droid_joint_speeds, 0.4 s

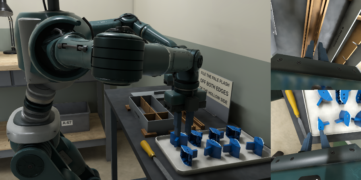R joints 115 76 -122 121 -89 80 -52, 366 -338 114, 0 1 -100, 100 9 0, 24. L joints 99 9 -117 74 -73 68 -32, 518 32 69, 0 0 -100, -100 1 0, 14. Torso joints 388. Base. Camera 42 -955 451, 27 92 -30, 96 -28 1

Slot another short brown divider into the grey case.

[0.00, 0.00, 0.00, 0.00, 0.00, 0.00, 0.00, 0.78, -0.07, -0.01, -0.03, -0.03, -0.04, -0.05, 0.00, 0.87, 0.000, 0.000, 0.000, 0.000]
